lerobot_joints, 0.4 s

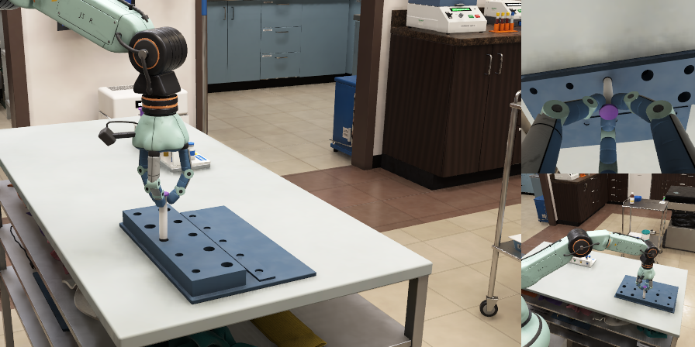R joints 50 56 53 5 67 -104, 423 -516 117, 1 0 -100, 62 79 0, 10, tips 0 -12 146, 11 7 146, -12 7 146. Torso joints 302. Base. Camera 10 -1622 540, 46 84 -31, 88 -47 2
{"j1.pos": 50.2, "j2.pos": 55.8, "j3.pos": 53.2, "j4.pos": 5.1, "j5.pos": 67.0, "j6.pos": -103.8, "grip.pos": 7, "thumb_x.pos": 0.0, "thumb_y.pos": -12.2, "thumb_z.pos": 146.0, "index_x.pos": 11.2, "index_y.pos": 6.5, "index_z.pos": 145.6, "middle_x.pos": -11.6, "middle_y.pos": 6.7, "middle_z.pos": 146.1, "t1.pos": 302.0, "forward.pos": 0.0, "left.pos": 0.0, "turn_left.pos": 0.0}

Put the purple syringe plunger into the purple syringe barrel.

{"j1.pos": 46.4, "j2.pos": 45.8, "j3.pos": 61.5, "j4.pos": 4.7, "j5.pos": 68.3, "j6.pos": -99.7, "grip.pos": 0, "thumb_x.pos": 0.0, "thumb_y.pos": -7.3, "thumb_z.pos": 143.7, "index_x.pos": 5.5, "index_y.pos": 3.2, "index_z.pos": 142.5, "middle_x.pos": -5.2, "middle_y.pos": 2.5, "middle_z.pos": 142.7, "t1.pos": 302.0, "forward.pos": 0.0, "left.pos": 0.0, "turn_left.pos": 0.0}
